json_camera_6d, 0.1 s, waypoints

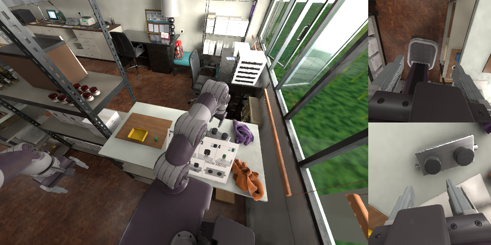R 224 2 882, -1 63 78, 77 50 -40, 62. L -472 237 528, 0 62 78, 36 -73 58, 94. Base. Head -69 52. Camera 874, 0 -62 -79
{"right": {"position": [0.224, 0.002, 0.882], "rotation": [0.637, -0.592, 0.493, 0.770, 0.500, -0.396], "gripper": 0.062}, "left": {"position": [-0.472, 0.237, 0.528], "rotation": [-0.933, -0.282, 0.224, 0.361, -0.732, 0.578], "gripper": 0.094}, "base": [0.000, 0.000, 0.000], "head": [-1.202, 0.901]}

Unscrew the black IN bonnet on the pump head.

{"right": {"position": [0.231, 0.013, 0.902], "rotation": [0.685, -0.567, 0.457, 0.728, 0.538, -0.425], "gripper": 0.062}, "left": {"position": [-0.473, 0.237, 0.528], "rotation": [-0.933, -0.282, 0.224, 0.361, -0.732, 0.578], "gripper": 0.094}, "base": [0.000, 0.000, 0.001], "head": [-1.199, 0.900]}
